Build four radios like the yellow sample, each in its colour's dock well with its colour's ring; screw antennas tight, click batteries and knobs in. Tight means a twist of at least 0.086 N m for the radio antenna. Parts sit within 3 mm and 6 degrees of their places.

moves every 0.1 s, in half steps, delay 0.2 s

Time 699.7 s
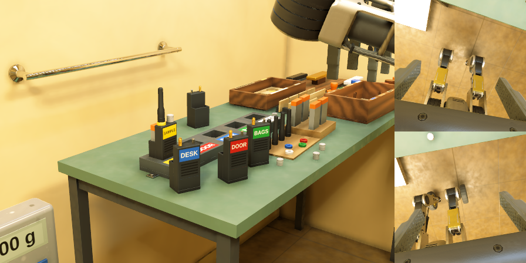C517 R611561557500600500557500582110e674517590 L571547498500600500557500582110e537509437

hold
B501500497
B504500489
B509500477
B513500465
R501500502 B517499455
L501500502 B520499446
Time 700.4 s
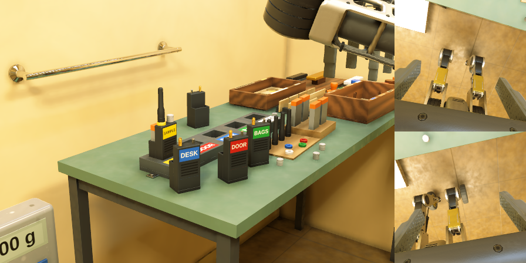C517 R615561562500600500563500578110e679517590 L570547506500600500563500578110e533509446

B523499438
B525498431
B527498426
R502502501 L502500501 B528498423
B529498421
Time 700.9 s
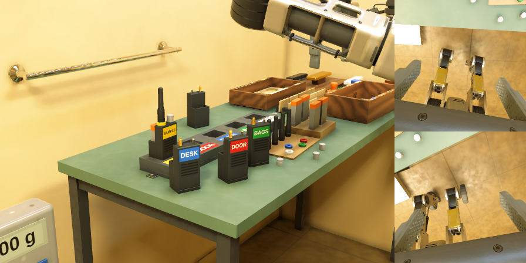C517 R629560575500600500579500562110e699517587 L573547530500600500579500562110e522509482

B529498421
B528498424
B527498428
B525498433
B522499439
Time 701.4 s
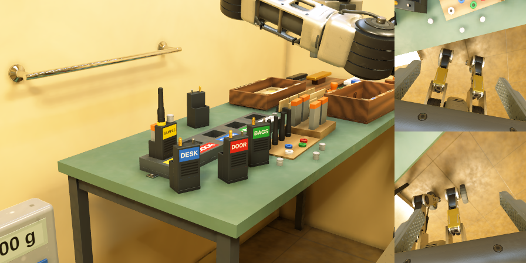C517 R651561586500600500593500537110e722518578 L584547560500600500593500537110e522509528

B519499447
B516499457
B512500468
R498500501 B508500479
L498500499 B503500490
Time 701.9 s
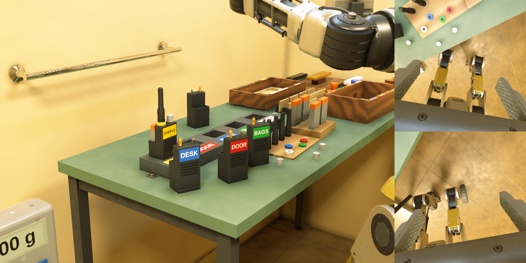C517 R666561590500600500598500519110e734518569 L596547576500600500598500519110e528509557

L498500499 B502500503
B505500515
B511500527
R497500503 B516501539
L498500501 B520501550
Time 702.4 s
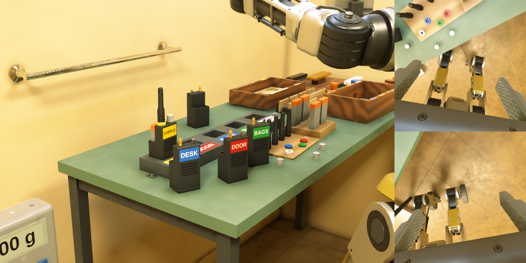C517 R663561594500600500598500521110e731517574 L593547578500600500598500521110e526509557

B523501558
R498500501 B526501566
B528502572
B530502576
B531502577
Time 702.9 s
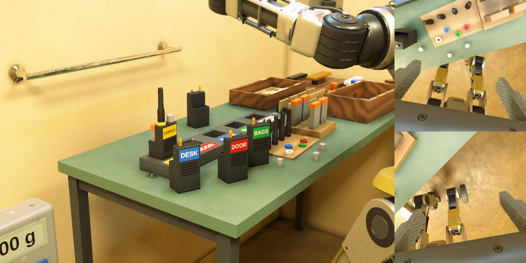C517 R636561612500600500590500543110e707517609 L572547581500600500590500543110e512509545

L498500501 B531502577
B529502576
B528502572
L501500498 B526502565
B523502557
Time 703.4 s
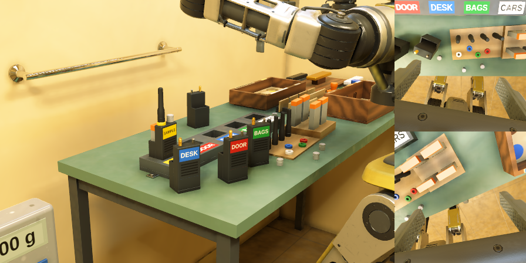C517 R595561626500600500573500568110e668517642 L543547577500600500573500568110e498509526

B518501548
B514500538
B510500526
R502500501 L501500502 B506500514
L501500502
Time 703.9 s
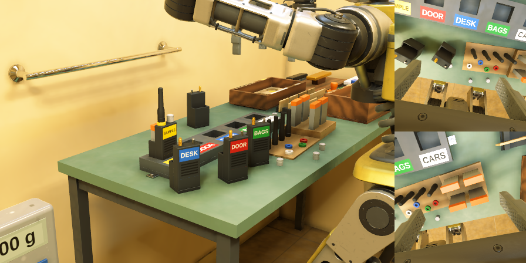C517 R575561628500600500562500578110e641517656 L531547572500600500562500578110e493509513

hold
hold
R500500500
hold
hold
hold
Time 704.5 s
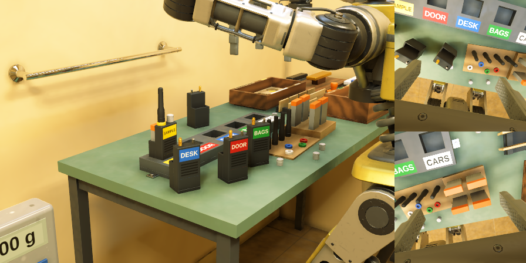C517 R574561628500600500562500579110e640517657 L530547572500600500562500579110e492509513

L501500502
L500502508504502501500
L498504515508502500500
L498504523512504499500
L498504532516504500500e499500496
L498504540521506503500e499498496
L496504547526510504500e498500494
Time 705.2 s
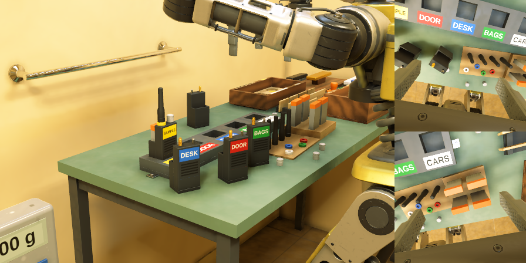C517 R574561628500600500562500579110e640517657 L530547576500600507564494577110e492510513

L493502553530512505500e498502494
L493496562534514505500e497506495
L495490567539516506500e497508495
L496486571542520510500e497508495
L496480571545522513500e497510495
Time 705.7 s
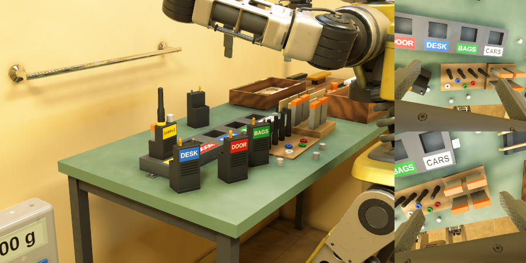C517 R574560628500600500562500579110e640517657 L529547590499594533572478566110e492511512

L498470573548526517500e496508493
L503462574550530518500e496508491
L508454570551534522500e496508493
L514448562555536527500e496510491
L524440554556540531500e496510491
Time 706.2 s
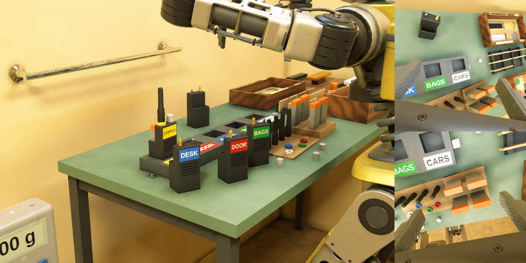C517 R574561628500600500562500579110e640517657 L529540610500571570588467533110e491513511

L536436542557544535500e496510491
L547434529558546539500e496510491
L559436512559548543500e495512489
L569442496559550545500e495512489
L579450479560554546500e495512489
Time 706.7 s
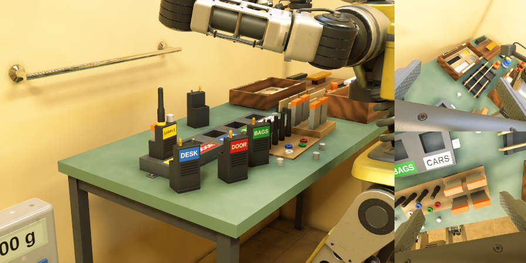C517 R574561628500600500562500579110e640517657 L540522621521525595598500478110e490515508

L587462461559556551500e495512489
L593476443560558555500
L593486428563560560500
L589498415571560568500
L583506406585560579500e498510499
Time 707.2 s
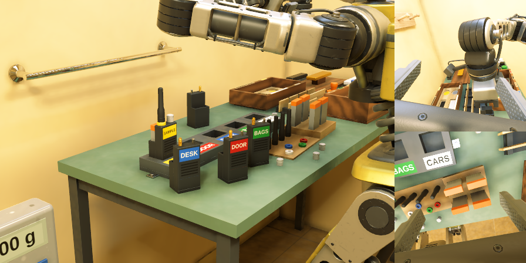C517 R574561628500600500562500579110e640517657 L560513612560498580567556452110e489517506

L571520407594560585500e500506506
L553532416598558584500e503494512
L532542425599556580500e503492510
L516552434596556576500e502490508
L498560443589556572500e504490509
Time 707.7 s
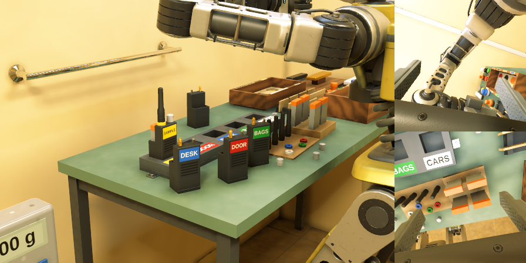C517 R574560628500600500562500579110e640517657 L579519586594513533481596518110e489517507

L484566453582558568500e504490509
L469568461575560565500
L455566468568562563500
L444562477559560561500
L436556486551560559500
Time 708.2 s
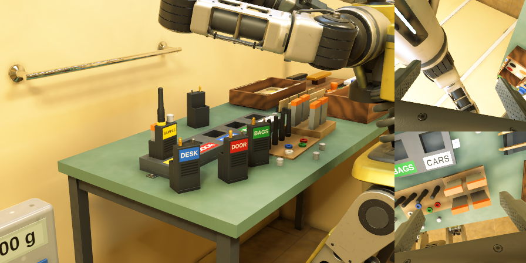C517 R574561628500600500562500579110e640518657 L575535575585552509466540585110e490515509

L432548491541558555500
L426538494534554553500
L425530497529550548500
L427520498522548546500e502494506
L432514499515542544500e502496508
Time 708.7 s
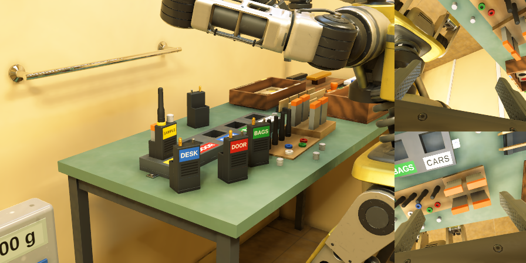C517 R574561628500600500562500579110e640518657 L555549572547588501515491598110e491512511

L436508502512538538500e503492505
L441502503509534533500e503494503
L447498501506528530500e501498504
L455498501503522526500
L463498499502518522500
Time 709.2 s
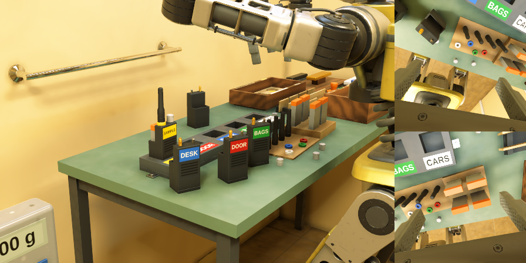C517 R574561628500600500562500579110e640518657 L539551572517599500549491587110e492511512

L471496499500514516500
L479496499499510513500
L488498501500506508500
L494498502e499506502
hold
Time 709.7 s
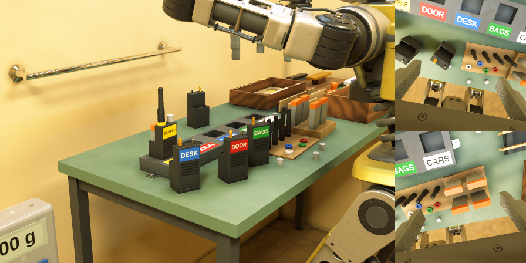C517 R574561628500600500562500579110e640517657 L531550572500600500561500579110e492509512

hold
hold
B500500498
B500500489
B500500477
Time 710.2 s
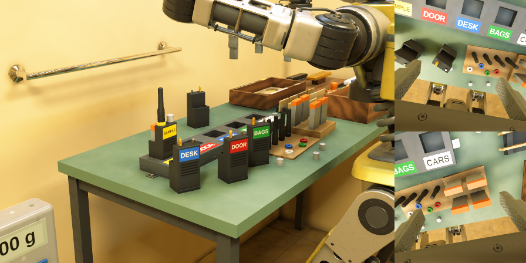C517 R574561628500600500562500578110e640517657 L530549572500600500562500579110e492510513

L502500499500502500500 B500500471
B500500480
L500500500500500500500
hold
hold
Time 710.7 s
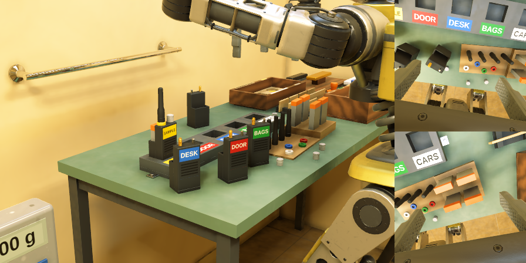C517 R581561630500600500567500574110e648517654 L533550577500600500567500574110e491510521

L500500500
hold
hold
L502510491498504499500
L504524483495508497500
L505544466493514496500
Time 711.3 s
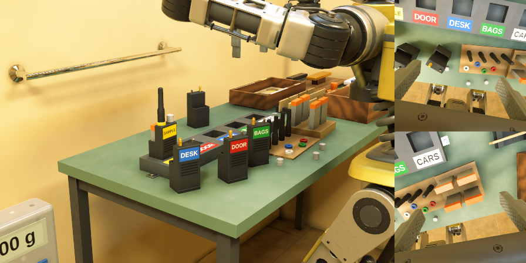C517 R581561630500600500567500574110e648517654 L534551576501600499569500573110e491511520

L508564450490520494472
L509582438487526491500
L511590433485530489500
L510584435487528489500
L510572444489524490500e491540467
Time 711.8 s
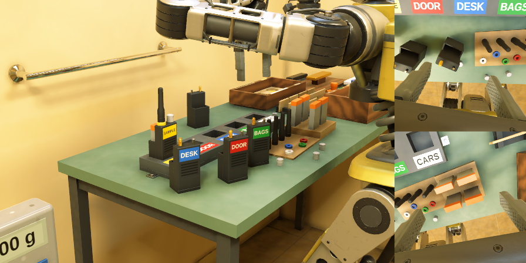C517 R581561630500600500567500574110e648517654 L536571561506599488583502556082e487523513

L508552459492518494500
L504530476495512495500
L501514489
hold
hold
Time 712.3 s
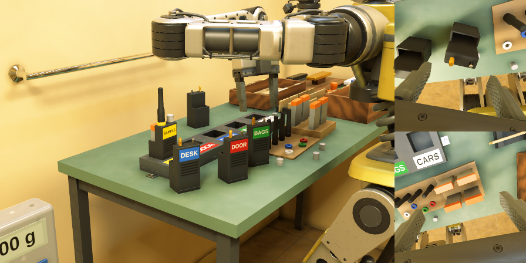C517 R581561630500600500567500574110e648517654 L537581553510598482589500545082e486530508

hold
L500506500
L500516500
L502532499498498501500
L502546499
L500552500
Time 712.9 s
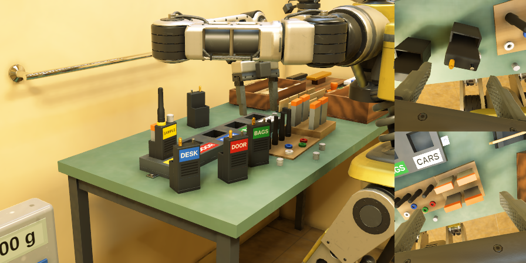C517 R581561630500600500567500574110e648517654 L537584553510598481589500546082e486532508

L500550500
L500538500
L500524500
L500510500
L500504500500500500460
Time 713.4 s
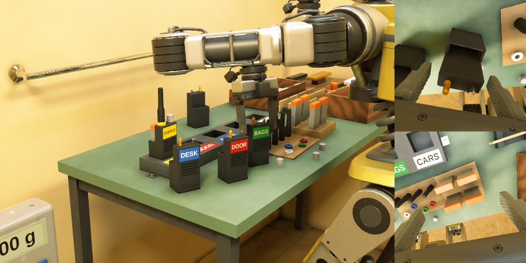C517 R581561630500600500567500574110e648517654 L537596553510598481589500546082e486538508

L500500500500500500460
L500500500500500500460
L500500500500500500490
L500498500500500500490
L500486500500500500490
L499472504
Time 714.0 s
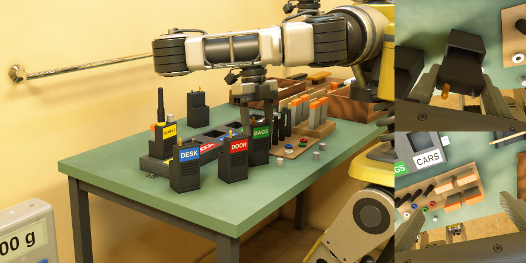C517 R581561630500600500567500574110e648517654 L537596553510598481589500546058e486538508

L496458526501494502500
L493448553500486500500
L489456585500482500500e509474558
L487472609502478499500e517478574
L485488618502476501500
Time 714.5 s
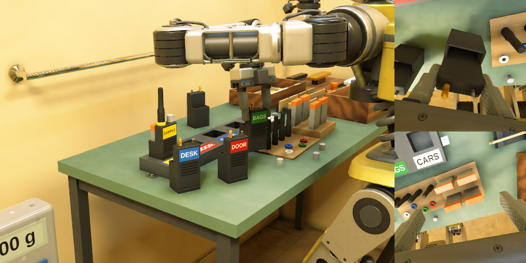C517 R581561630500600500567500574110e648517654 L536585567511598482583501555058e487533516

L486496619502476501500
L486500619500476500500
L486502619500476500500
L485504609502478501500
L487502592502482501500
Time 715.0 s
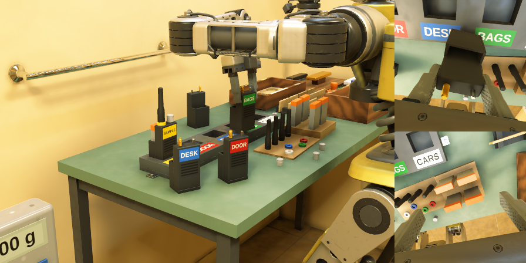C517 R581561630500600500567500574110e648517654 L532584599515598485569501573058e496532538

L490502565500486500500
L494502541500492500500
L496502517
hold
hold
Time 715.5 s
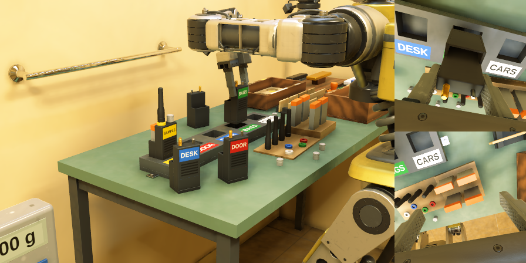C517 R581561630500600500567500574110e648517654 L530584611516598486562501578058e504532549

L500500500
hold
L500504500
L502514499
L502524499500498500500
L502530499
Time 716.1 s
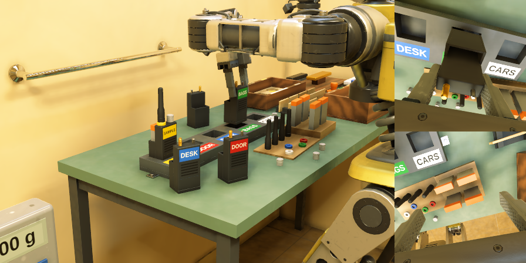C517 R581561630500600500567500574110e648517654 L530587611516598486562501578058e504532549

L500532500
L500530500
L500522500
L501510502
hold
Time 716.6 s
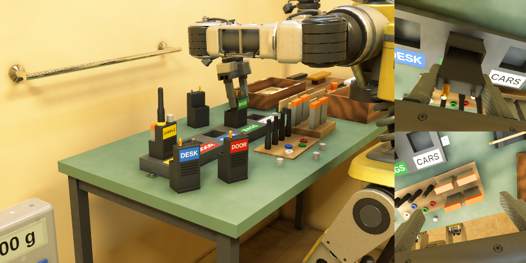C517 R581561630500600500567500574110e648517654 L530594611516598486562501579058e504536549

L500502500
hold
R499502496500504500500 L500502500500500500512
R495508487500512500500
R488518470500526500500 L500496500
R481530451500542500500 L500482500
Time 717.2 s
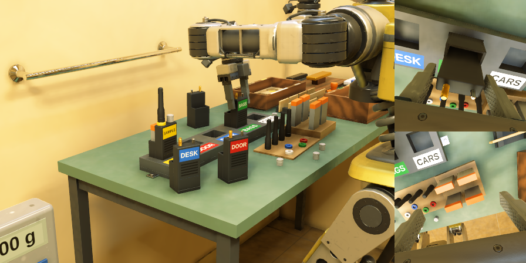C517 R580561629500600500570500571110e647517654 L530594611516598486562501579070e504537549

R475540434500556500500 L500462500
R467548420500570500500 L499442498
R465552412500578500460e409490499 L497440482500502500500
R466556410500582500460e401492493 L495452458499506498500
R471560412500584500460e402502488 L492468428498510499500
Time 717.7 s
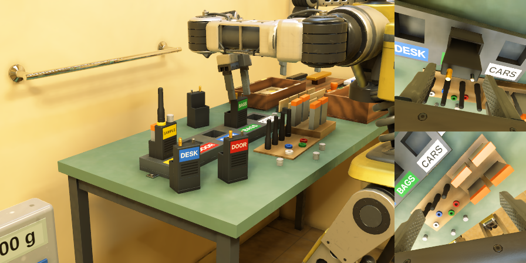C517 R573572611500600500597500525089e630516655 L530583610516598487562500578070e503531547

R476570417498588501463e404516482 L489476402495512497500
R489580426499590502500 L489480387493514496512
R502588437501590502500 L488482381493514496500
R514586449500582500500 L488486381493514496500
R520578464500570500500 L487492379494514493500e468500401
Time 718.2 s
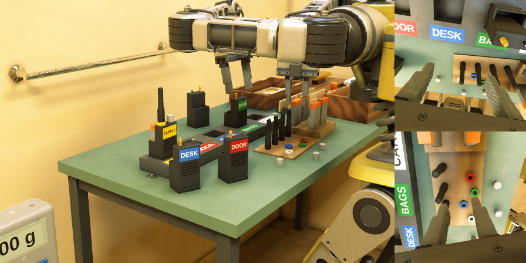C517 R569595588500600500581500441033e605522650 L527576581517597481571502570082e491529528

R517562479501554502500 L487500379492514494500e476498401
R513540486499534502500 L489508379493514496500
R509522494498518501500 L489514379492516494500
R503508497500508500500 L487516379494516493500
L487518388494514493500
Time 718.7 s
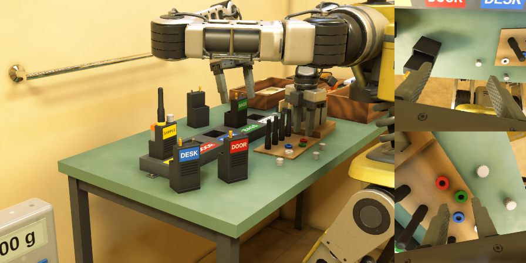C517 R573607584500600500555500416033e600533648 L524577549518595473580501560082e485530500

L490518399495512495500
L492514421495510495500
L495510448495506497500
L497506472
hold
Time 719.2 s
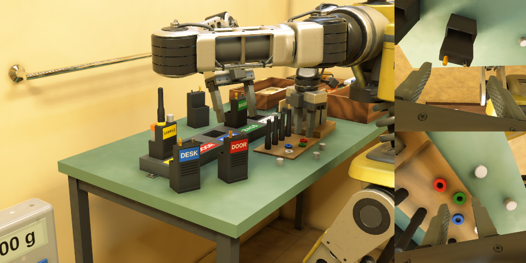C517 R573607583500600500555500416033e599533648 L522581528519593469585500553082e489533477

L499500498
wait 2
R501506502 L498508501500502500500
R501514502 L498518501
R500528500 L498532501500502500500
R500534500 L500546500e501510502
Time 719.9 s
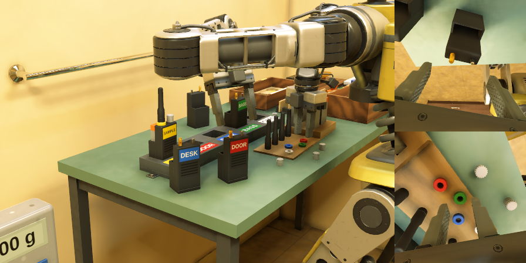C517 R573608584500600500555500416033e600534648 L521582527519593468586500552082e489533476

R500530500 L500552500
R500520500 L500550500
R500510500 L500538500500500500500
R500504500500500500467 L500524500
L500512500
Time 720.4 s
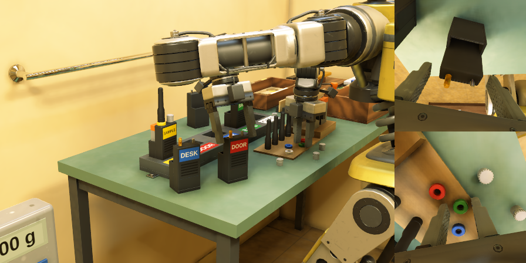C517 R573615584500600500555500416033e599538647 L521594527519593468586500551082e489537476

hold
hold
L498500501500500500460
L498500501500500500460
L500500500500500500460
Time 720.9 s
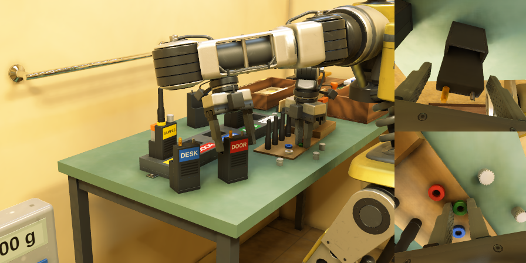C517 R573615584500600500555500416020e599538647 L521596527519593468586500551082e489538476

L502500499500500500490
R500498500 L500500500500500500490
R500488500 L500500500500500500490
R499476502500504500500 L500498500
R491454504500512500500 L500486500
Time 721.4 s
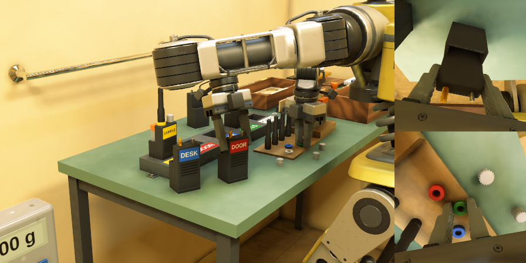C517 R573615584500600500555500416020e599538647 L521596527519593468586500551058e489538476

R482434509500524500500e503454503 L497472505
R471416516500538500500 L484464525500494500500
R459410523499550498500 L468460552500486500500
R441418534499558498500 L454460578500480500500
R426432542500562500500 L444464595500476500500
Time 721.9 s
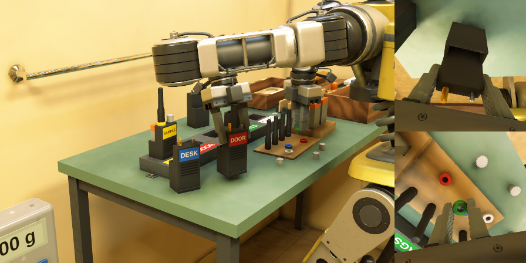C517 R567596587500600500530500405020e601526649 L518589532521593469583500555058e488536480

R415450547500560500500 L438476603500474500500e487488578
R409464548500558500500 L436488603502474501500
R406472551502558499500 L440498596501476502500
R406476551502556501500 L449504583500480500500
R417480546501548502500 L464504559500486500500
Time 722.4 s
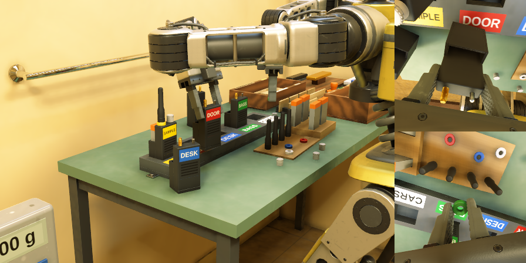C517 R544582599501600499474500403020e598521646 L502584559528593474568500573058e485534501

R429484537501540502500 L477504537501490502500
R451490525502528501500 L488502518
R471494516502516501500
R488498509500508500500
hold
